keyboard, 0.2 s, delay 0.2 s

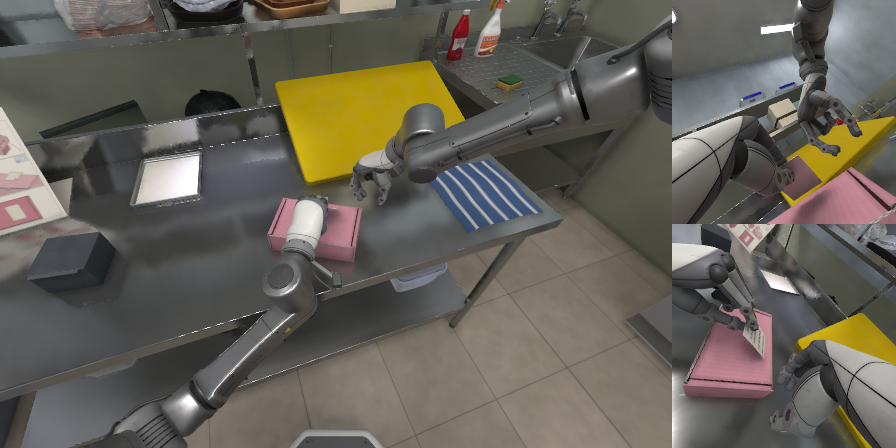R 87 517 538, 9 99 -7, -78 11 62, 36, tips 14 25 134, 25 77 135, 7 77 135, -11 43 72. L -29 504 490, 15 56 81, -11 83 -55, 0, tips 18 -47 133, 18 -58 135, 7 -48 67, -11 -47 60. Base. Head 0 49. Camera 1479, 0 75 66, 100 0 0

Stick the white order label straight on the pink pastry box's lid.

R> x1
